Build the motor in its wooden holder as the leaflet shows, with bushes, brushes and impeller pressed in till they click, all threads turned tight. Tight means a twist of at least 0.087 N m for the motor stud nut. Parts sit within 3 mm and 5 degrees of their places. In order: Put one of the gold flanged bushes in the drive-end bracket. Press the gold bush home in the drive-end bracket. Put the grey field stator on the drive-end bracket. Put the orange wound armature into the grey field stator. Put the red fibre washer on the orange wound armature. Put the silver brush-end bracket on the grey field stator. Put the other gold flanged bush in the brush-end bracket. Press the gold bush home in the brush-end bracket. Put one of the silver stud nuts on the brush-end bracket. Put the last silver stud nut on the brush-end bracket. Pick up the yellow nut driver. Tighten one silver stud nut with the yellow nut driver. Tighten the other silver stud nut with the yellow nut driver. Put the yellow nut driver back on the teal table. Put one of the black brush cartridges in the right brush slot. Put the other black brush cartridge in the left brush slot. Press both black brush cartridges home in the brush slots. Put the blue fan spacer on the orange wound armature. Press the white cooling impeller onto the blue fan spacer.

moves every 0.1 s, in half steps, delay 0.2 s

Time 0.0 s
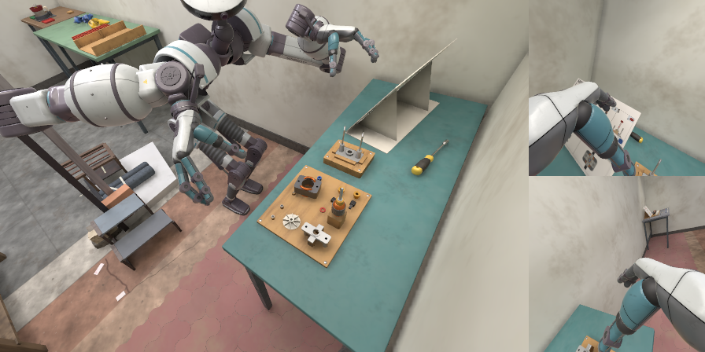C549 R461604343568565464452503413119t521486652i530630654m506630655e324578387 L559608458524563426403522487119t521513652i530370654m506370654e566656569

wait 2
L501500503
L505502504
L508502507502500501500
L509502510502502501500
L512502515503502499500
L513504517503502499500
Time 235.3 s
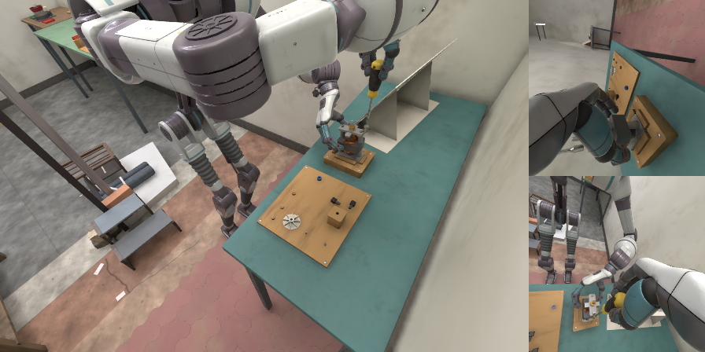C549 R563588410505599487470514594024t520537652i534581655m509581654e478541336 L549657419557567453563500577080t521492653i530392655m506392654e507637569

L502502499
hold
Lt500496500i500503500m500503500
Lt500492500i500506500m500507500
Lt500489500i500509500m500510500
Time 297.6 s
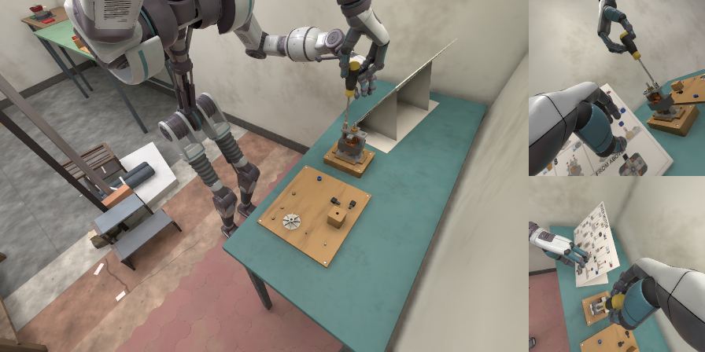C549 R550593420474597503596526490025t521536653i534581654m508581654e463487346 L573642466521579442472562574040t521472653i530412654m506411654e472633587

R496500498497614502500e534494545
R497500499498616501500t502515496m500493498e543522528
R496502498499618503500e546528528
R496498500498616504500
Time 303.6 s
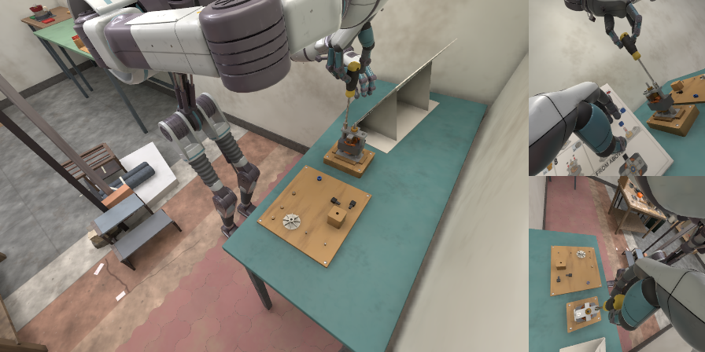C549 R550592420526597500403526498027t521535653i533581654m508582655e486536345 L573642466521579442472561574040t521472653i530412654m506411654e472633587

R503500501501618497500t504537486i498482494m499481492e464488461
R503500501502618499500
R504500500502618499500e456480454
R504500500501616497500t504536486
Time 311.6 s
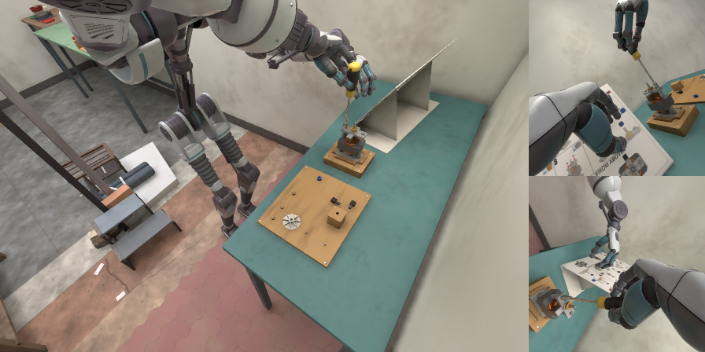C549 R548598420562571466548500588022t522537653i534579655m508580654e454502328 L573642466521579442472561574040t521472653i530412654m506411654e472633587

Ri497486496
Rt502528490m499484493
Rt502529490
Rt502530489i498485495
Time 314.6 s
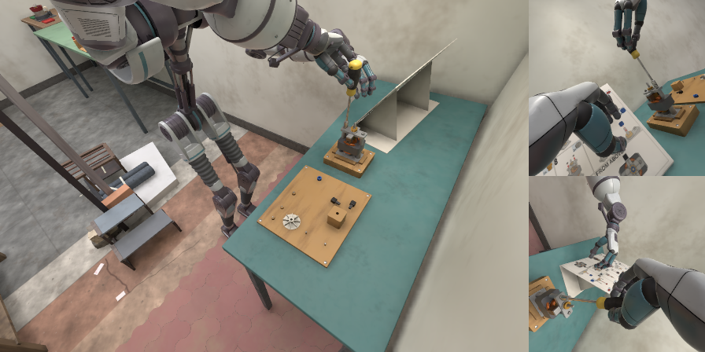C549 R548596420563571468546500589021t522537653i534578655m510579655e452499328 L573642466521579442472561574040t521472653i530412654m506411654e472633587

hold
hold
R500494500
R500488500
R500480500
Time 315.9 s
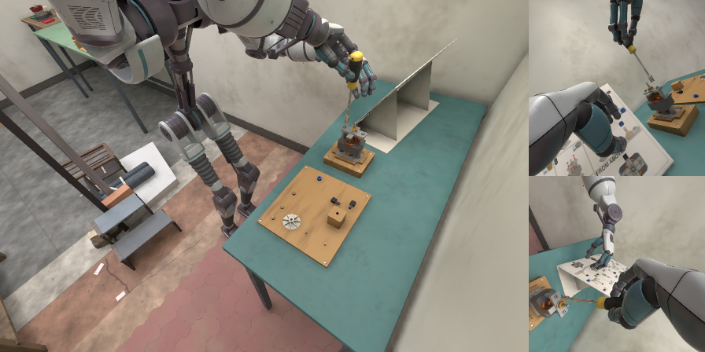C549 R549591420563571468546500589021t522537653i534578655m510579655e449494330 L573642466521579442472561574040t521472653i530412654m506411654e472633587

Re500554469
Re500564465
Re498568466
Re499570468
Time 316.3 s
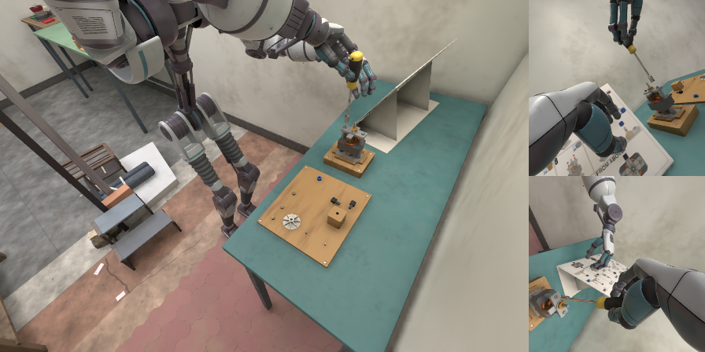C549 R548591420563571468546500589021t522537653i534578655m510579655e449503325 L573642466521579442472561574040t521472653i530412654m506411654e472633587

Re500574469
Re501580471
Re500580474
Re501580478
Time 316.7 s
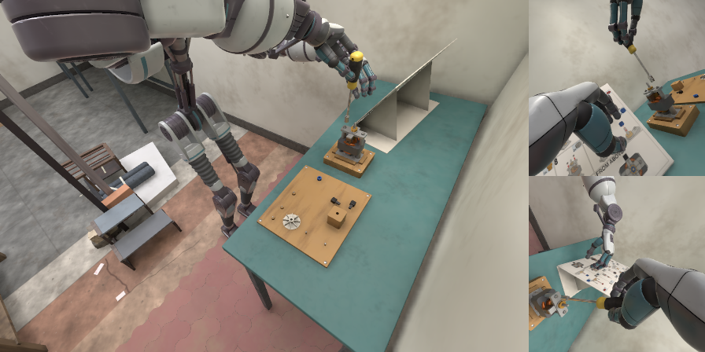C549 R549591420563571468546500589021t522537653i534578655m510579655e449517319 L573642466521579442472561574040t521472653i530412654m506411654e472633587

R500496500499500498500e501578483
Re504588483
Rt502530489m498484493e502584487
Re502586492
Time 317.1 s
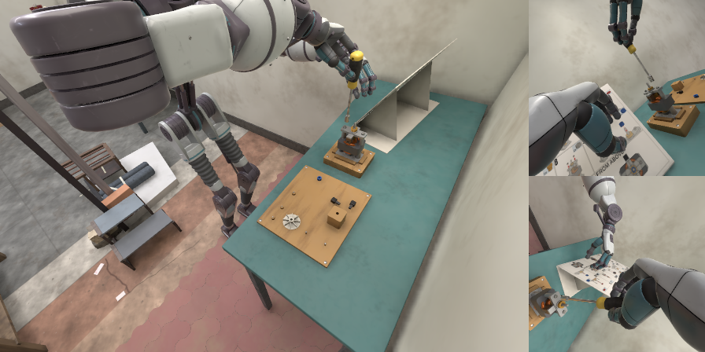C549 R548591420563571468546500589021t522537653i534578655m510579655e449533314 L573642466521579442472561574040t521472653i530412654m506411654e472633587

Re502586496
Re503588498
Re504586502
Re504588507
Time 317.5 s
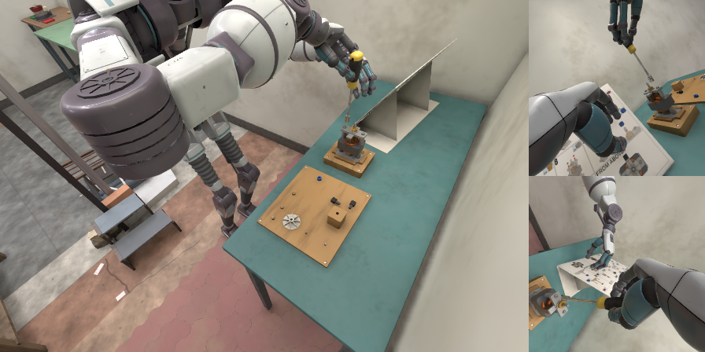C549 R548591420563571468546500589021t522537653i534578655m508579655e450551313 L573642466521579442472561574040t521472653i530412654m506411654e472633587

R501500502e505586511
Re506588513
Re506586517
Re504562514
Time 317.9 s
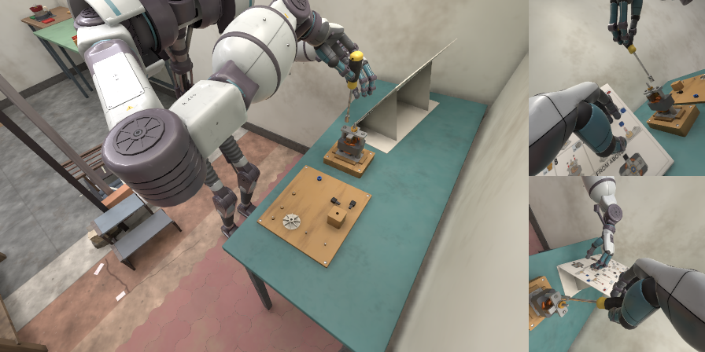C549 R549591420563571468546500589021t522537653i534578655m508579655e450568315 L573642466521579442472561574040t521472653i530412654m506411654e472633587

R500498500
hold
hold
R501494497
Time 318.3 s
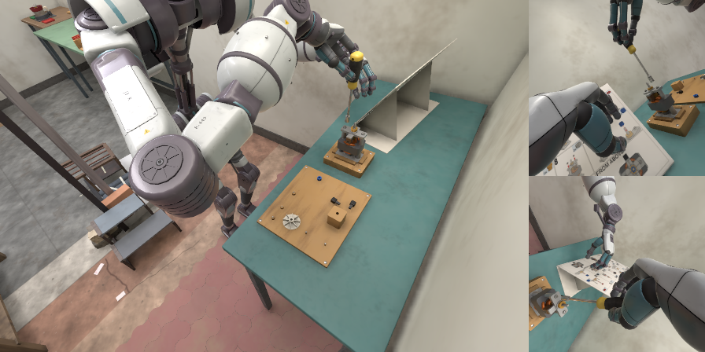C549 R549591420563571468546500589021t522537653i534578655m508579655e451576316 L574642466521579442472561574040t521472653i530412654m506411654e472633587

R501488490
R508482471
R515482451
R529490428
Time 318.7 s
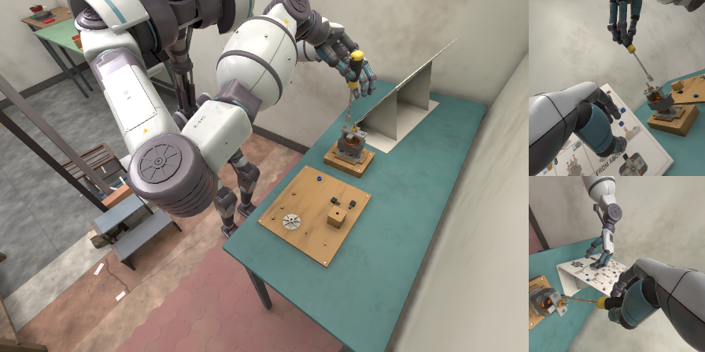C549 R549589418563570468546500589021t522537653i534578655m508579655e449574315 L574642466521579442472562574040t521472653i530412654m506411654e472633587

R541504414501502502500
R556524412506506501500
R567536421513510502500
R574552433523518503500
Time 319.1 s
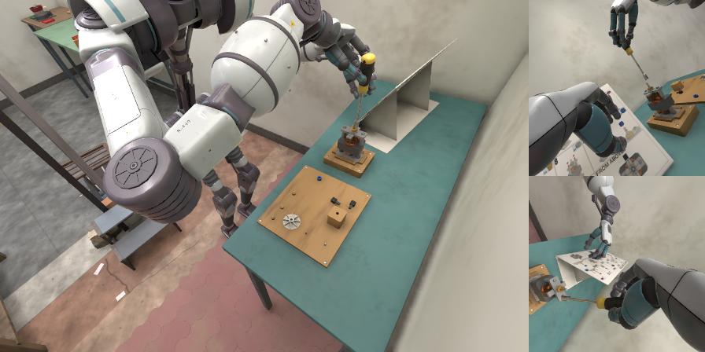C549 R555588404562571467547500588021t522537653i534578655m508579655e441574311 L573642466521579442472562574040t521472653i530412654m506411654e472633587

R579558445534524502500
R579566456542532503500
R578568466546536502500
R574570476549540503500e512588542
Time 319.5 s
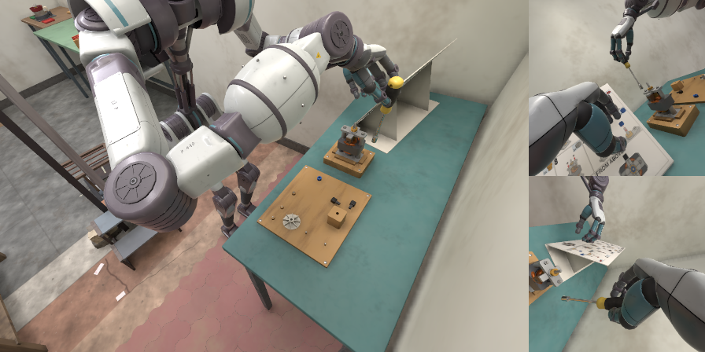C549 R570599391556578474558485580021t522537653i534578655m508579655e440586314 L573642466521579442472561574040t521472653i530412654m506411654e472633587

R571572482551540504500
R567570487553540503500
R561572493553540503500
R559570497551542504500
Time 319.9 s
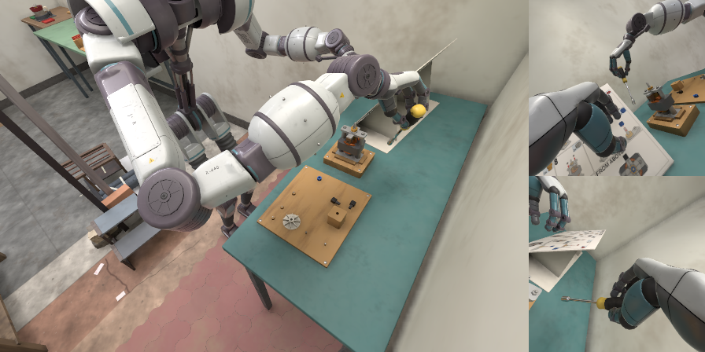C549 R585613386548587489577464552021t522537653i534578655m508579655e443603323 L574642466521579442472561574040t521472653i530412654m506411654e472633587

R558572499551542504500
R556574503551542504500
R555576506550542502500
R555578509550542502500
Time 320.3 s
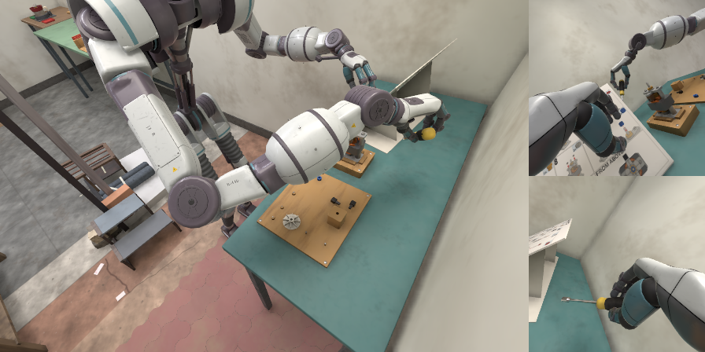C549 R599630386543589512589455508021t522537653i534578655m508579655e446622338 L573642466521579442472561574040t521472653i530412654m506411654e472633587

R553586514551542504500
R553590517551540504500e516576614
R551592522549540503500e518566618
R546592526542536503500
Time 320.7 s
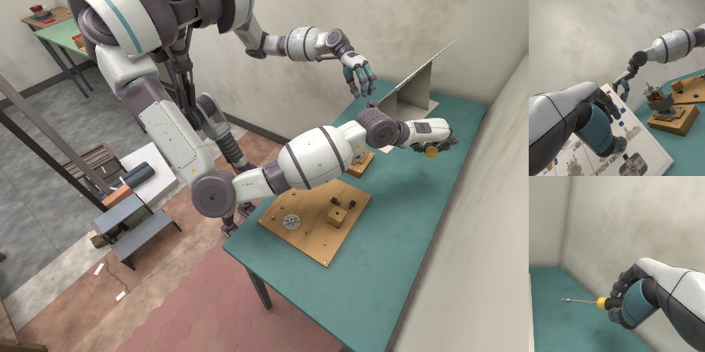C549 R608644388546584529588462473021t522537653i534578655m508579655e450638359 L573642466521579442472561574040t521472653i530412654m506411654e472633587

R540588532536530501500t502531489i497484494m500483493
R530576526526522500500e513524572
R520560521516516500500e509508534
R511534510e505502511
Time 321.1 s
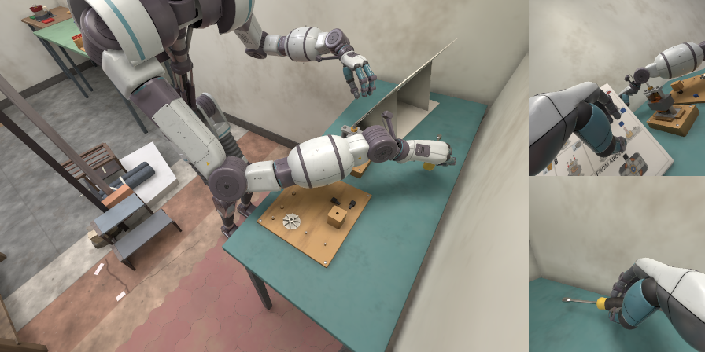C549 R618663393551575542580476445021t521537653i534578654m509579655e454646378 L574642466521579442472561574040t521472653i530412654m506411654e472633587

R503518505e501502509
R499512503502502499500e499504506
R498512501e499502506
R500518500e499504506
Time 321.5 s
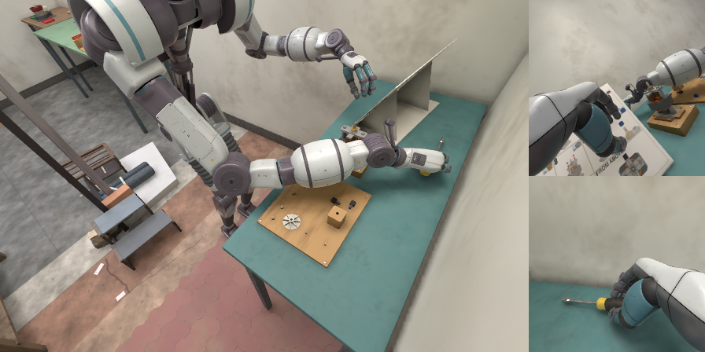C549 R620669395554573543577479440021t521537653i534578654m509579654e455646379 L573642466521579442472561574040t521472653i530412654m506411654e472633587

R502514499
R500512500
R500506500
R500504500
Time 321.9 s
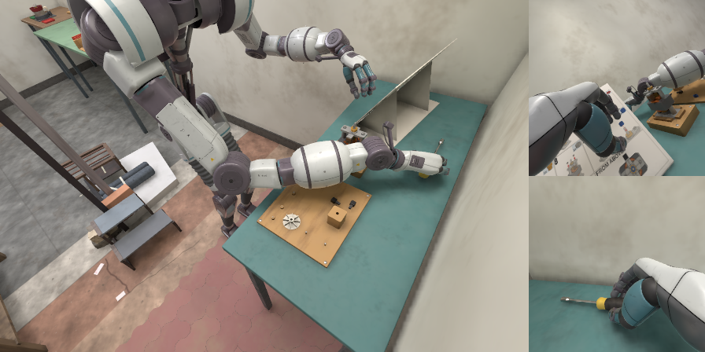C549 R620673395554572543577479439021t521537653i534578654m509579655e454647380 L573642466521579442472561574040t521472653i530412654m506411654e472633587

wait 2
Rt502516496i499492498m499491497
Rt500499500i500499500m500499500
Ri500501500m500501500
hold
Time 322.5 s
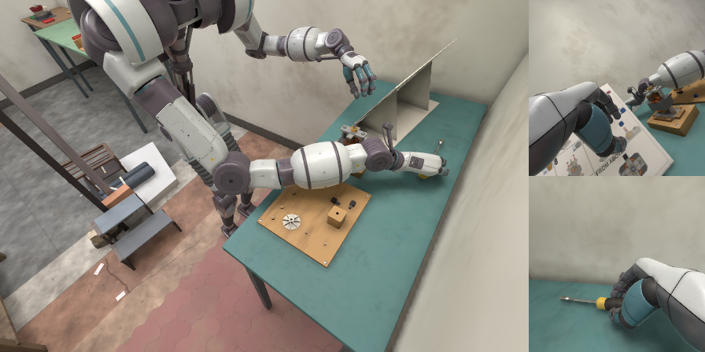C549 R620673395554572543577479439023t522536653i534578655m509579655e454647380 L573642466521579442472561574040t521472653i530412654m506411654e472633587

Rt499500500i499501500m500501500
Rt499499500
Rt499495500i500505500m500504500
Rt499491500i500509500m500508499
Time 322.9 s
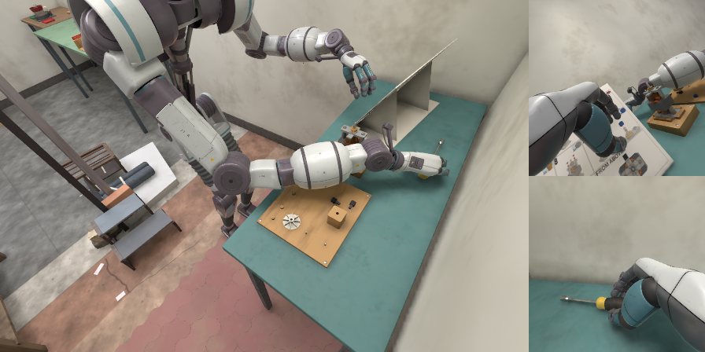C549 R620673395554572543577479439026t522535653i533581655m509582655e454647380 L573642466521579442472561574040t521472653i530412654m506411654e472633587

Rt499488500i500512499m500510499
Rt499488500i500506500m500506500
Rt498489500i500501500m500502500
Rm500499500
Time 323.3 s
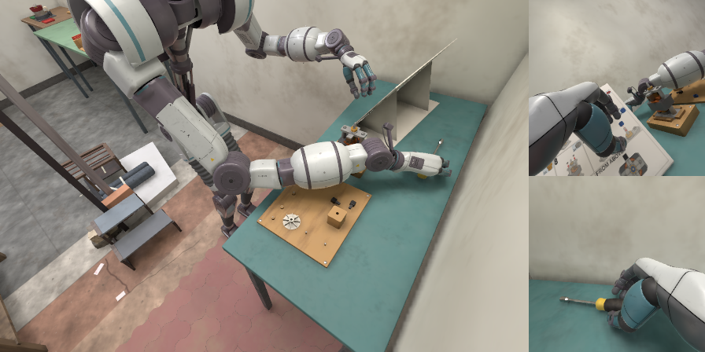C549 R620673395554572543577479439043t523528653i534591654m509591654e454647380 L573642466521579442472561574040t521472653i530412654m506411654e472633587

R501500502
R499494503t497494501
R498482501t497496501
R497466499
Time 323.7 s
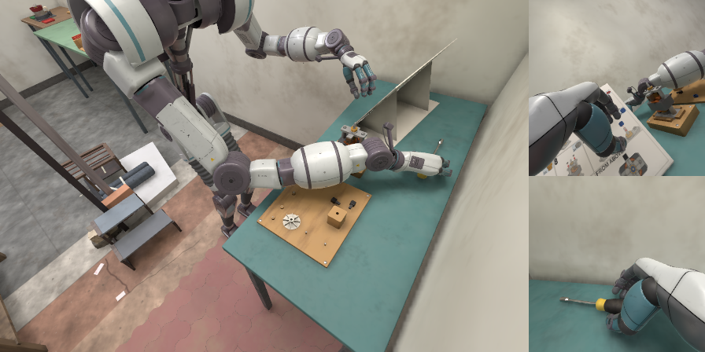C549 R620672395554572543577479439049t521521653i534590655m509590654e454647380 L573642466521579442472561574040t521472653i530412654m506411654e472633587

R492450495t500504500
R480446491t501506500
R466448486
R452450480e463506462
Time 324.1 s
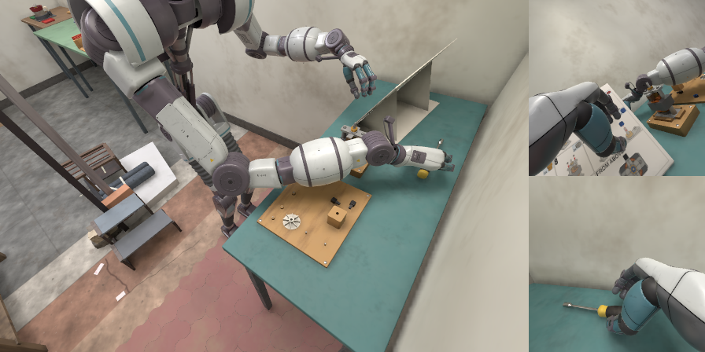C549 R617662394554572543577479439046t521524653i534590655m509590654e453647378 L574642466521579442472562574040t521472653i530412654m506411654e472633587

R443450476
R437452473
R438456475
R441458477
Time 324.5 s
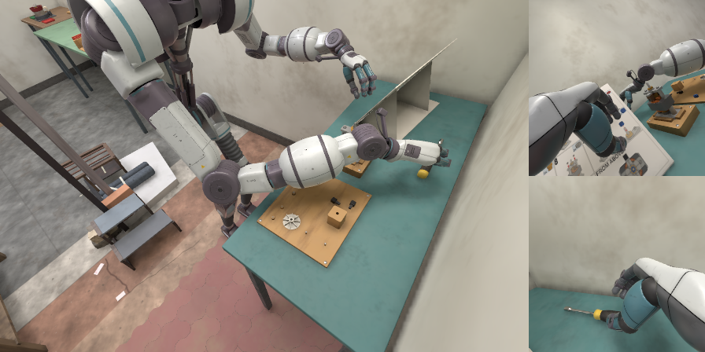C549 R607653390554572543576478439044t521526654i534590655m509590654e444649371 L573642466521579442472562574040t521472653i530412654m506411654e472633587

R454464482
R467476488
R481488493
hold
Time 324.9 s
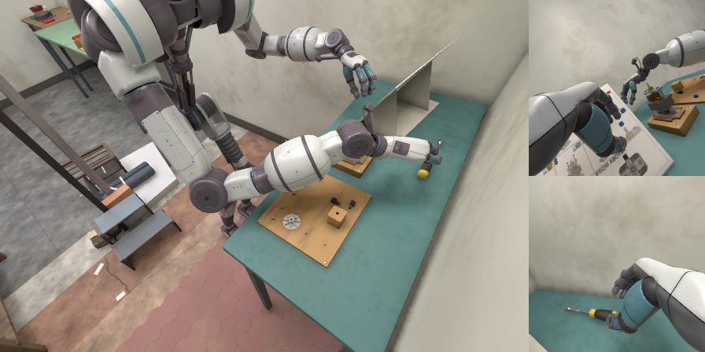C549 R597646386554572543576479439044t521526654i534590655m509590654e437650366 L573642466521579442472562574040t521472653i530412654m506411654e472633587

hold
hold
R500500500t500499500i500502501m500499500
Rt500491501i498512502m499490496
Rt500477502i495526502m498473475
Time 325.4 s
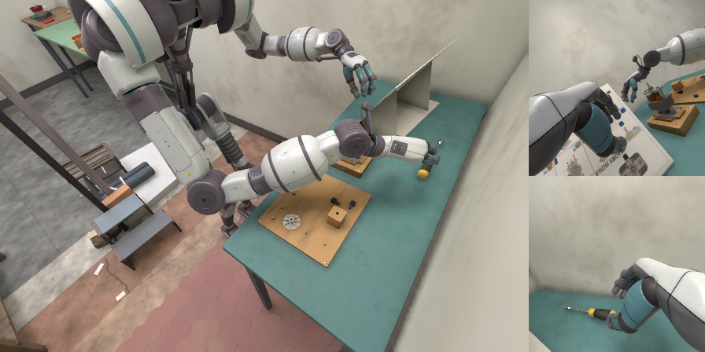C549 R596646386554572543577479439044t521526654i534590655m509590654e436650365 L573642466521579442472561574040t521472653i530412654m506411654e472633587

Rt501471500i493532499m499466450
Rt500470497i493527496m500476450
Ri492514496m501492470
Rt500490498i495505498m501500486
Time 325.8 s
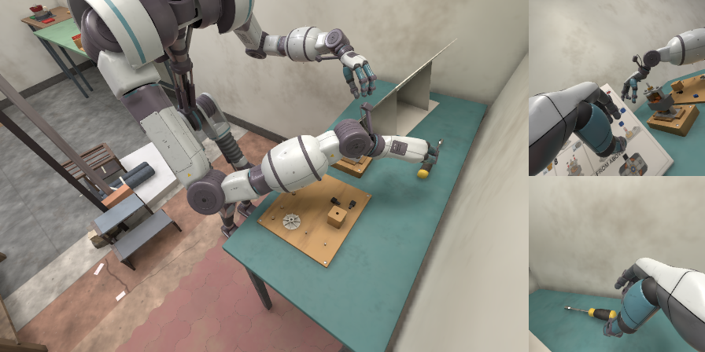C549 R596646386554572543577479439067t521501655i528620656m507557616e436650365 L573642466521579442472561574040t521472653i530412654m506411654e472633587

Ri497502499m500500494
Rm500500496
R497498499498500501500t500504501i499496501
R491496496495498503500t500507502i500493502
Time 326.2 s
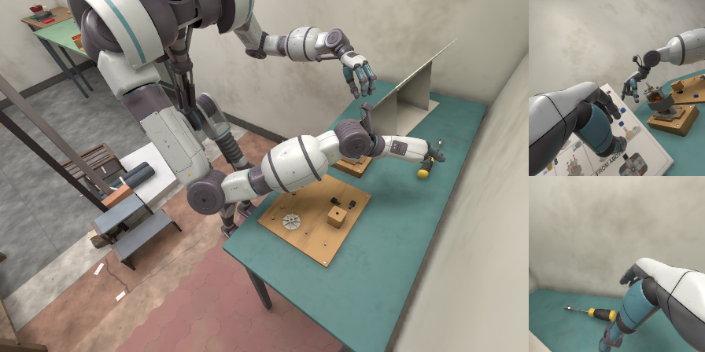C549 R596646386554572543577479439085t521486652i522629653m508554594e436650365 L573642466521579442472561574040t521472653i530412654m506411654e472633587

R480492494489496505500t500510501i500490501
R469490491483492506500t500511501i500490501
R461490491475492508500t500510500i500490500
R460492492467492511500i500490500e486480455
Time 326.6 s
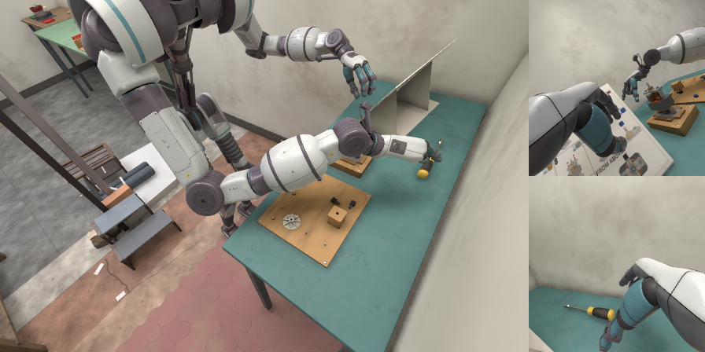C549 R593645385552576540578477442073t521494653i521620655m508554593e434649362 L574642466521579442472562574040t521472653i530412654m506411654e472633587

R460496492462492511500t500503498i500489500e490478457
R463498492462492511500t500505499i500489500e490478461
R465500493463492509500t500508500i500489500e490480469
R465502493463492509500t500510500i500489500e489482467
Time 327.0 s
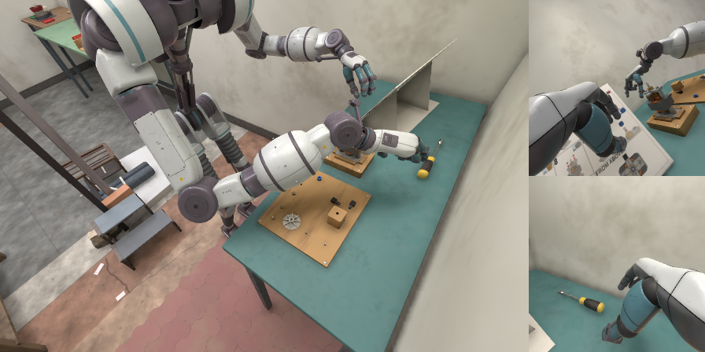C549 R585644382545586523583470452056t522503653i521606655m508554593e432645354 L573642466521579442472562574040t521472653i530412654m506411654e472633587

R464506494463488509500t500511500i501489500
R461504494464486506500t500511500i501489500
R457502491467480504500t500511500i501489500
R453508489473476505500t500510500i500494500
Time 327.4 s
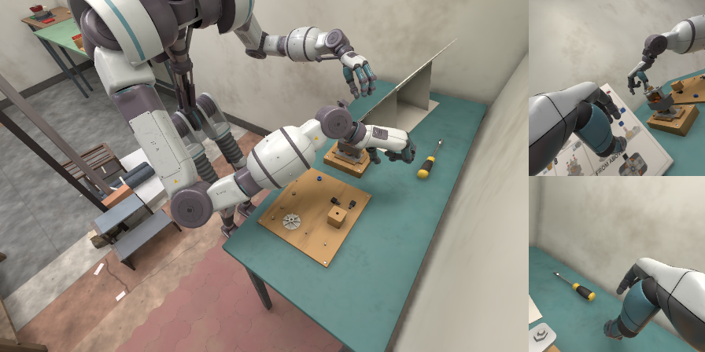C549 R577645380539592502587464467038t522515653i522593655m508554593e428641347 L573642466521579442472561574040t521472653i530412654m506411654e472633587

R451508485477470505500t500510500i500495500
R448510485482466504500t500510500i500497500
R447510483484464505500t500502499i501494499m500500499
R447510483486464508500t501512497i503484496m500500497e451440432
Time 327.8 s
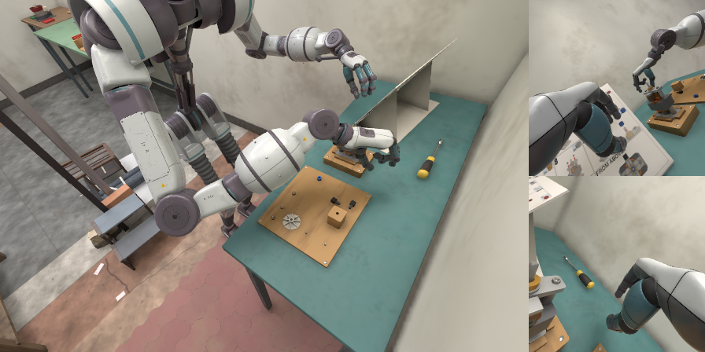C549 R567646377538592491592461490021t522527653i523584655m508554593e419635336 L573642466521579442472562574040t521472653i530412654m506411654e472633587

R450512484489464509500t500501500i499500500m500501500e455432431
R452512483492462510500t500501501i499505501
R452516483497462514500t499500501i499503501m500500501
R455514481502464518500t500500501i500503501m500500501
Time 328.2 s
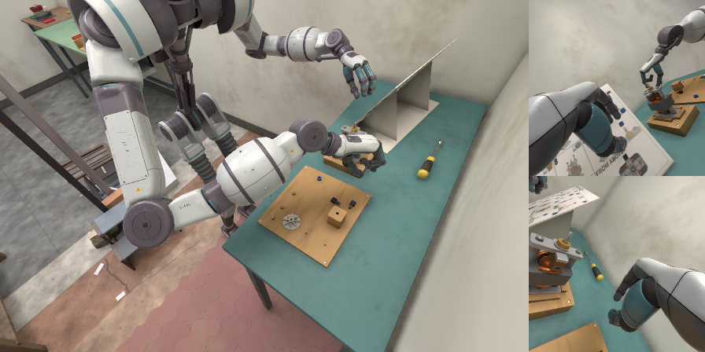C549 R557649374536593489593466517010t522535652i524577654m508554592e409623323 L573642466521579442472562574040t521472653i530412654m506411654e472633587

R459516483506468522500i500502500
R463516483510470524500
R465518484511470526500
R466518483511472529500
